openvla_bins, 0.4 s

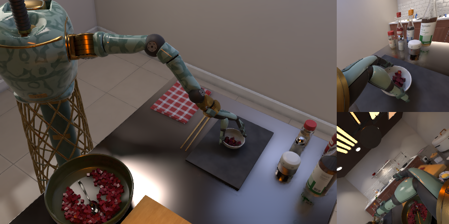R -492 -80 792, 94 -28 18, 32 62 -72, 81, tips 13 -10 103, 18 89 104, 3 90 105. L 222 90 1141, 20 96 19, -91 25 -33, 80, tips 13 8 104, 18 -86 105, 3 -84 106. Camera 891, 4 -72 -69

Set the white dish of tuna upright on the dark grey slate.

128 128 128 128 128 128 255 128 128 128 128 128 128 128 128 128 128 129 129 128 128 128 205 128 128 128 128 128 128 128 128 128
